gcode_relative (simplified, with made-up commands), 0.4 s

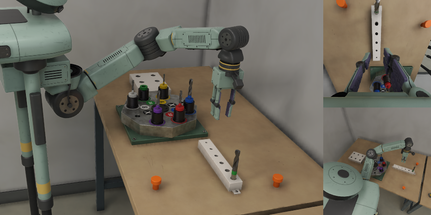R 647 -349 201, -2 0 -100, -98 19 2, 34. Base. Camera -100 -1281 787, 44 78 -44, 88 -46 5

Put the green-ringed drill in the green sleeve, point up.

G91 G1 X-15.9 Y-85.8 Z-21.4 A0.4 B-0.3 C0.1 S34.1
